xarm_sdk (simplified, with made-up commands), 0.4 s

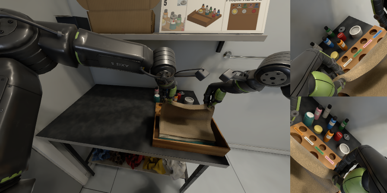R 469 -222 167, -3 6 -100, 98 21 -1, 1, tips 16 45 122, 20 61 126, 4 61 125, -12 55 121, -27 57 109. L 465 -52 170, -3 -7 -100, -97 24 1, 0, tips 18 -45 122, 22 -60 126, 4 -59 125, -13 -53 122, -28 -55 109. Base. Head 8 35. Camera 109 11 444, 81 11 -58, 14 -99 0
right.set_servo_cartesian([469.2, -222.1, 167.2, -179.2, -3.8, 102.2])
right.set_gripper_position(7)
right.move_thumb(16.1, 45.4, 121.6)
right.move_index(19.7, 61.2, 125.7)
right.move_middle(4.0, 61.1, 125.1)
right.move_ring(-12.3, 54.6, 121.5)
right.move_little(-27.0, 56.6, 109.2)
left.set_servo_cartesian([465.1, -51.7, 170.4, 179.4, -4.1, -104.0])
left.set_gripper_position(0)
left.move_thumb(17.6, -44.8, 121.8)
left.move_index(22.5, -60.1, 126.0)
left.move_middle(4.2, -59.4, 125.1)
left.move_ring(-12.9, -52.7, 121.5)
left.move_little(-27.9, -55.2, 109.1)
base.move(0.0, 0.0, 0.0)
head.move(8.0, 35.4)

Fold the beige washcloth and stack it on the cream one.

right.set_servo_cartesian([480.8, -222.7, 130.0, -174.2, -4.5, 102.2])
right.set_gripper_position(0)
right.move_thumb(19.0, 66.2, 111.2)
right.move_index(19.8, 43.9, 119.4)
right.move_middle(4.6, 52.3, 121.1)
right.move_little(-27.1, 57.4, 109.2)
left.set_servo_cartesian([476.5, -51.9, 133.5, 174.1, -5.2, -103.8])
left.move_thumb(18.7, -65.9, 110.5)
left.move_index(20.3, -41.4, 118.7)
left.move_middle(4.4, -51.0, 121.9)
left.move_ring(-12.9, -52.6, 121.5)
head.move(8.0, 35.6)
